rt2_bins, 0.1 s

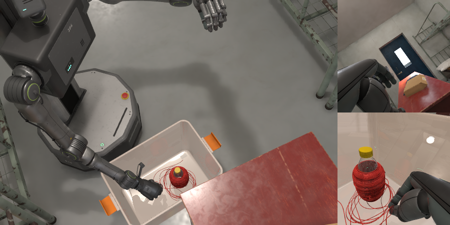R 534 -241 143, 2 42 -91, 96 -27 -11, 0, tips 13 52 147, 20 61 149, 8 53 75, -12 51 67, -26 50 60. L 702 137 1109, 43 -56 -70, -45 55 -71, 60, tips 18 -17 148, 25 -95 149, 5 -95 149, -15 -95 145, -33 -98 130. Camera 1009 -769 2321, -24 39 -89, 93 35 -9

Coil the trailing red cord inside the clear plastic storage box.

0 135 125 129 126 128 127 254 128 128 128 128 128 128 128 128 128 128 128 128 128 128 128 128 128 128 128 128 128 121 128 128 128 128 128 128 128 128 128 128 128 128 128 128 128
